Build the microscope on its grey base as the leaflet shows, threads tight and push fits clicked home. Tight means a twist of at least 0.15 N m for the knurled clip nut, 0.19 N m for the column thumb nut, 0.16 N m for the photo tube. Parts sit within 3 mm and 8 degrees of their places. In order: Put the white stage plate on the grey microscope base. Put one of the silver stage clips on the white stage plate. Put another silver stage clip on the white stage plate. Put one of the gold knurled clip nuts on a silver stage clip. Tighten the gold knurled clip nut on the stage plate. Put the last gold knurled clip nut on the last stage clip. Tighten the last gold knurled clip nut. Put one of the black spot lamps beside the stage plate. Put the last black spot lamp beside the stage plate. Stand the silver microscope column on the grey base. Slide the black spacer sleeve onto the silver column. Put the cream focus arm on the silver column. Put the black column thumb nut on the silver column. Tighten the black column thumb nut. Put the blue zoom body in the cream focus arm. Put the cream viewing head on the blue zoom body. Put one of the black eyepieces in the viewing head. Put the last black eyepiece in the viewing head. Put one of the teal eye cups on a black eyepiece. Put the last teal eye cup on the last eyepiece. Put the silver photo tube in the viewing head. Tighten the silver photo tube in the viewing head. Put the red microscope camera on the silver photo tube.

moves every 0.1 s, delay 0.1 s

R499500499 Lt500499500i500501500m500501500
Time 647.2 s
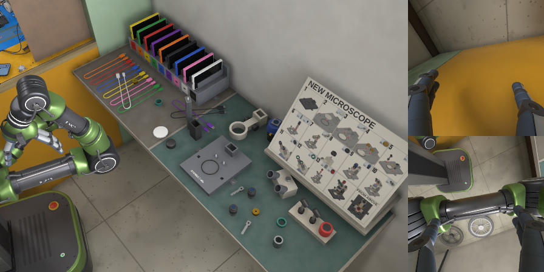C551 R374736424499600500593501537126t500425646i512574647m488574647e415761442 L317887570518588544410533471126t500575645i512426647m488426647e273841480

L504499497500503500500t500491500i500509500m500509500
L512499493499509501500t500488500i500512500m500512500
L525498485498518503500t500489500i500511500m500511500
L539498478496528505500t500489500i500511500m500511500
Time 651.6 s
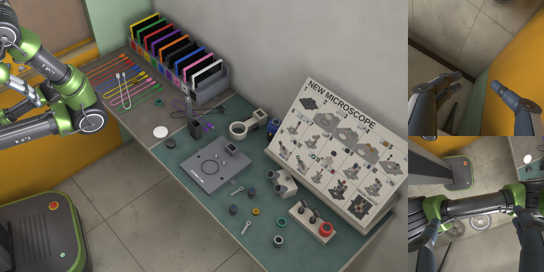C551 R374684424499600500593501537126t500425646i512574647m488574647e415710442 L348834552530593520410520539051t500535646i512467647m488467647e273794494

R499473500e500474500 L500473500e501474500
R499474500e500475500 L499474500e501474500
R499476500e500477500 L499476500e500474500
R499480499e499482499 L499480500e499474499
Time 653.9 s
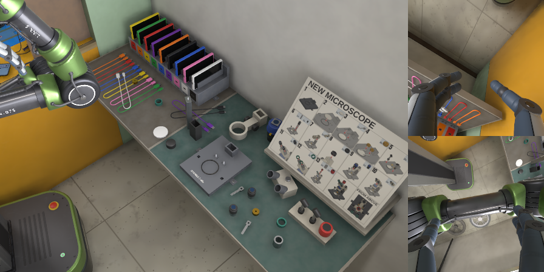C551 R374656424499600500593501537126t500425646i512574647m488574647e415682442 L348806553530593520410520539051t500535646i512467647m488467647e273765494

R499472499e500473500 L499472499e501473500
R499473499e500474500 L499473499e500473500
R499473499e500475500 L499473500e501473500
R499473499e500474500 L499473500e501473500
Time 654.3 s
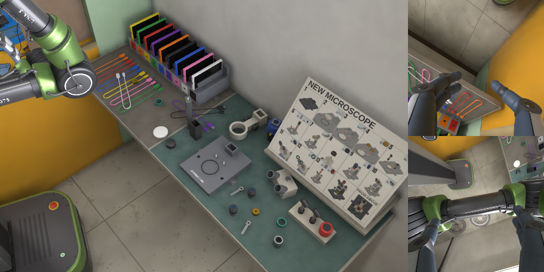C551 R374646424499600500593501537126t500425646i512574647m488574647e415670442 L348796552530593520410520539051t500535646i512467647m488467647e273754494

R498474499e500475500 L499473500e501473500
R498473499e500474500 L500473500e501473500
R498472500e500473500 L500472499e501473500
R499471500e500472500 L500471499e501473500
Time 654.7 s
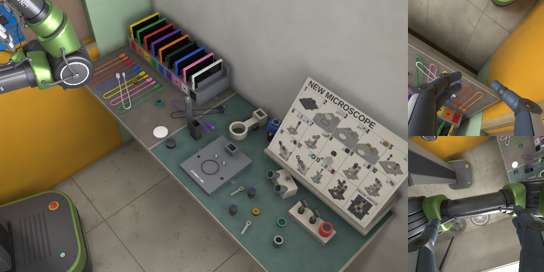C551 R374638424499600500593501537126t500425646i512574647m488574647e415663442 L348788553530594519410520539051t500535646i512467647m488467647e273747494

R499473499e500474500 L499472499e501473500
R499473499e500474500 L499473500e501473500
R499473499e500475500 L499473500e501473500
R499472499e500473500 L499472500e501473500
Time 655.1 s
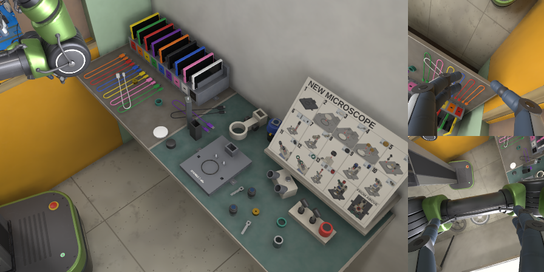C551 R374628424499600500593501537126t500425646i512574647m488574647e415654442 L348778553530593520410520539051t500535646i512467647m488467647e273737494

R499473499e500474500 L499472499e501473500
R498473499e500474500 L499472499e501473500
R498472499e500473500 L499472499e501473500
R498472499e500473500 L499473500e501473500
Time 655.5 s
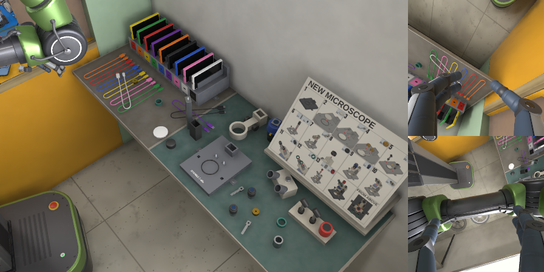C551 R374619424499600500593501537126t500425646i512574647m488574647e415644442 L348769553530593519410520539051t500535646i512467647m488467647e273728494

R499473499e500474500 L499473500e501473500
R499474500e500476500 L499474500e501473500
R499477500e500479500 L499477499e500473500
R499481499e499483500 L499481499e500476500
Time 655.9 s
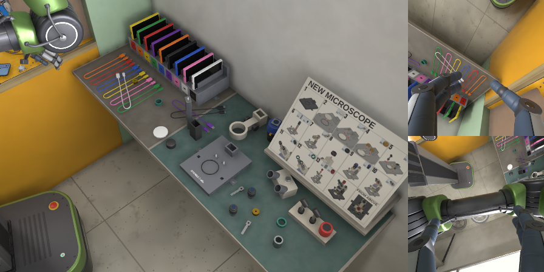C551 R374610424499600500593501537126t500425646i512574647m488574647e415635442 L348760553530593519410520539051t500535646i512467647m488467647e273719493

R499487499 L499487499e500483500
hold
hold
hold
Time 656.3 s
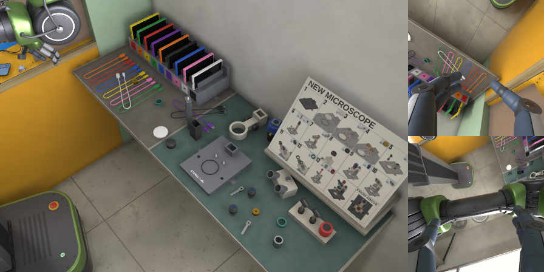C551 R374605424499600500593501537126t500425646i512574647m488574647e415630442 L348755553530594519410520539051t500535646i512467647m488467647e272712493

L500498500
B503498500
B508494501
L500499499 B514489502
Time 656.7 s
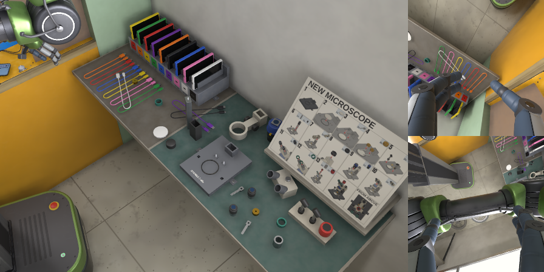C551 R374604424500600500593500537126t500425646i512574647m488574647e415630442 L349755553530593519410520539051t500535646i512467647m488467647e273712493

B519485502
B525481502
B531477503
B536473504
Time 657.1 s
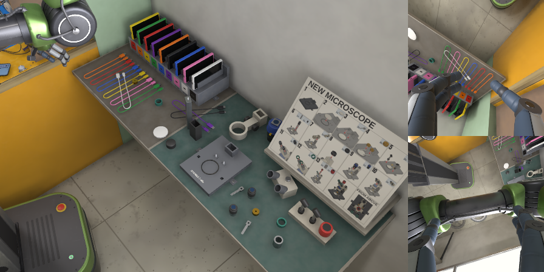C551 R389604421500600500592500538126t500425646i512574647m488574647e429630439 L362755549530593520410520539051t500535646i512467647m488467647e287712489

B540470505
B544467505
B548464505
B550462505
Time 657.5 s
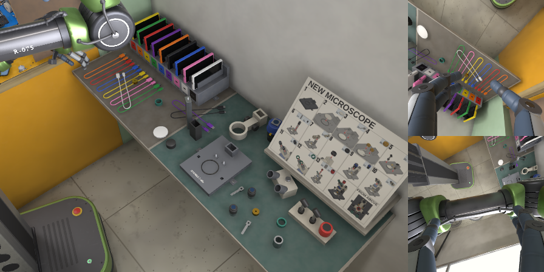C551 R409604417500600500592501539126t500425646i512574647m488574647e446630436 L380755545529593520410520537051t500535646i512467647m488467647e303712485

B553460506
B555459506
B556458506
B556457506
